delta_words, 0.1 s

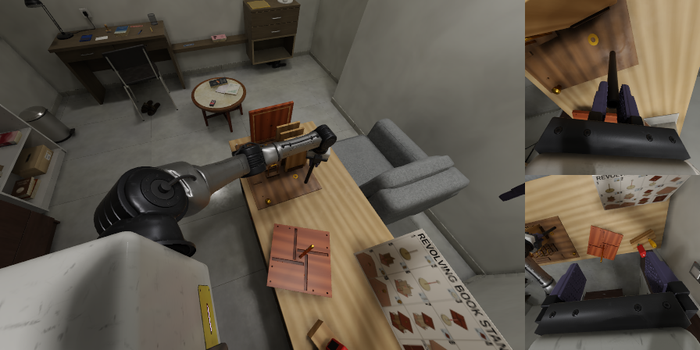R 440 273 87, 0 100 0, 33 0 -95, 94. L 246 710 519, 0 100 0, 98 0 -20, 18. Base. Head 71 58. Camera 914, 0 85 53, 100 0 0

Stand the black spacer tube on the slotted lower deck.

R right 0 L up 36 away 1 tipaway 0 close 18 B500500500
